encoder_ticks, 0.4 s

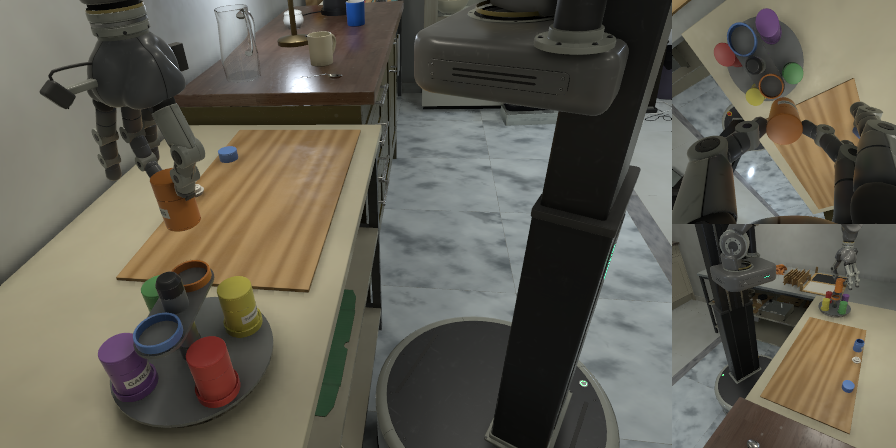R joints -54 35 11 98 -24 56 58, 325 504 260, 0 0 -100, 100 -7 0, 41, tips 0 -33 175, 30 95 176, 0 31 178, -30 95 177. Torso joints 910. Base. Camera -182 800 533, 52 -64 -56, -81 -58 -8
1439,2447,2177,3160,1779,2688,2708,41,0,-33,175,30,95,176,0,31,178,-30,95,177,910,0,0,2048

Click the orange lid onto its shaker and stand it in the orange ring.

1405,2484,2193,3124,1761,2689,2762,26,0,-12,168,30,95,177,0,-2,165,-30,94,177,909,0,0,2048
